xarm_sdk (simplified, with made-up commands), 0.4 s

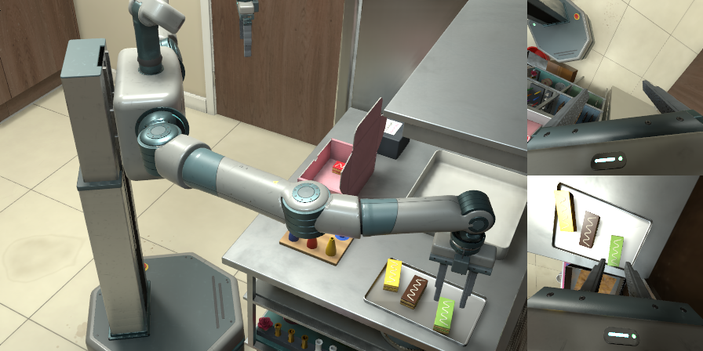R 702 -636 937, 0 -1 -100, 88 -48 0, 46. L 359 483 1037, 0 0 -100, 0 100 0, 128. Base. Camera 149 -1517 2040, 11 78 -62, 99 -13 0
right.set_servo_cartesian([701.9, -636.3, 937.0, 179.8, 0.6, 61.1])
right.set_gripper_position(303)
left.set_servo_cartesian([359.0, 483.2, 1036.9, -179.9, -0.1, -180.0])
left.set_gripper_position(850)
base.move(0.0, 0.0, 0.0)

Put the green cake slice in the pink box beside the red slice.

right.set_servo_cartesian([701.4, -636.6, 922.9, 180.2, 0.8, 61.1])
left.set_servo_cartesian([359.2, 483.1, 1036.8, -180.0, -0.1, -180.0])
base.move(0.0, 0.1, 0.0)
